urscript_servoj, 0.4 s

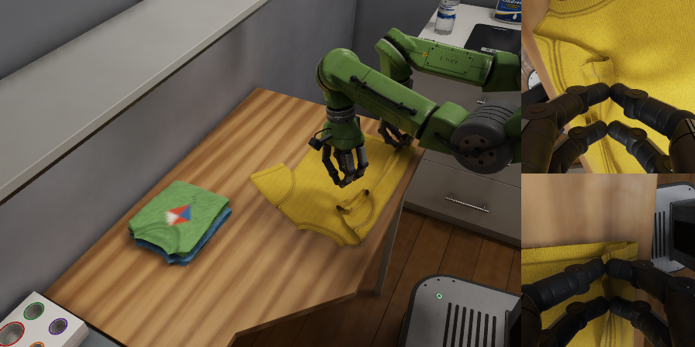R joints -6 -15 29 86 126 144 -43, 365 -154 41, -21 3 -98, -97 12 21, 0, tips 18 -8 144, 18 6 142, -18 7 143, -18 -7 143. L joints -20 0 40 58 119 145 -68, 453 77 83, -18 13 -97, 85 -48 -22, 0, tips 18 8 147, 18 -6 147, -18 -7 147, -18 7 147. Torso joints 784. Base. Camera 309 840 802, 31 -67 -68, -92 -39 -4
servoj([-0.1064, -0.2650, 0.5029, 1.4956, 2.1981, 2.5209, -0.7523]) # right
rq_move(255) # right
set_thumb([0.018, -0.008, 0.144]) # right
set_index([0.018, 0.006, 0.142]) # right
set_middle([-0.018, 0.007, 0.143]) # right
set_ring([-0.018, -0.007, 0.143]) # right
servoj([-0.3507, 0.0007, 0.7048, 1.0184, 2.0754, 2.5235, -1.1878]) # left
rq_move(255) # left
set_thumb([0.018, 0.008, 0.147]) # left
set_index([0.018, -0.006, 0.147]) # left
set_middle([-0.018, -0.007, 0.147]) # left
set_ring([-0.018, 0.007, 0.147]) # left
set_torso([0.784])
set_base([0.000, 0.000, 0.0000])

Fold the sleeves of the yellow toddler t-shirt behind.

servoj([-0.1076, -0.2564, 0.5021, 1.4839, 2.1924, 2.5230, -0.7535]) # right
set_thumb([0.018, 0.018, 0.127]) # right
set_index([0.018, -0.030, 0.117]) # right
set_middle([-0.018, -0.030, 0.117]) # right
set_ring([-0.018, 0.030, 0.117]) # right
servoj([-0.3517, 0.0200, 0.6829, 1.0111, 2.0917, 2.4945, -1.1878]) # left
set_thumb([0.018, -0.010, 0.138]) # left
set_index([0.018, 0.018, 0.134]) # left
set_middle([-0.018, 0.018, 0.133]) # left
set_ring([-0.018, -0.018, 0.134]) # left
